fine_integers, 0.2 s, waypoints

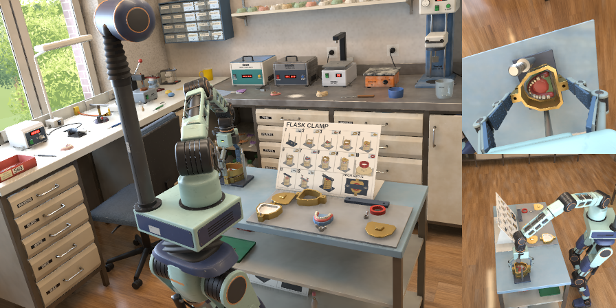R 576 347 67, -1 0 -100, 99 15 -1, 124. Base. Camera -885 -972 893, 69 62 -36, 62 -77 -13
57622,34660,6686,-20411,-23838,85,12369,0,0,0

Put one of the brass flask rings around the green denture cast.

57636,34562,5986,-20514,-23749,84,11383,-1,2,-1
